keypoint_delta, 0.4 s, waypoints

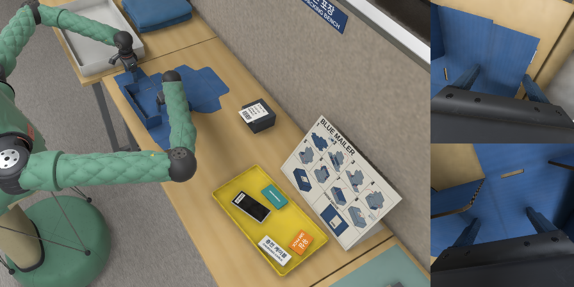R -201 1405 1304, -13 97 22, -85 0 -52, 100. L -408 1407 1509, 2 100 -4, -53 4 85, 92. Base. Camera 1421, 1 79 61, 100 -1 0

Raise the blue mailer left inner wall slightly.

R500512500503501502495500497 L499494505511506483504493491 B500500500
